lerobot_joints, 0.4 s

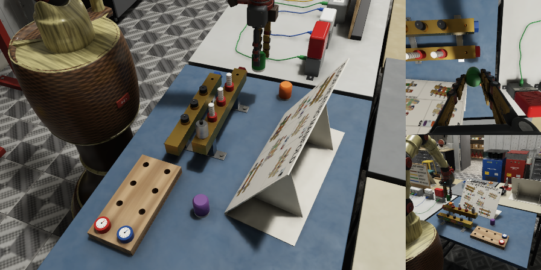R joints -24 20 31 84 0 44 14, 585 251 184, 1 1 -100, -17 98 1, 39. Torso joints 278. Base. Camera 1002 -612 859, -42 54 -73, 84 54 -8
{"j1.pos": -24.1, "j2.pos": 19.9, "j3.pos": 31.2, "j4.pos": 83.8, "j5.pos": 0.5, "j6.pos": 43.8, "j7.pos": 13.7, "grip.pos": 30, "t1.pos": 278.2, "forward.pos": 0.0, "left.pos": 0.0, "turn_left.pos": 0.0}

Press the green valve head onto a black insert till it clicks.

{"j1.pos": -21.2, "j2.pos": 6.6, "j3.pos": 35.8, "j4.pos": 98.8, "j5.pos": 0.6, "j6.pos": 38.3, "j7.pos": 10.8, "grip.pos": 23, "t1.pos": 278.2, "forward.pos": 0.0, "left.pos": 0.0, "turn_left.pos": 0.0}
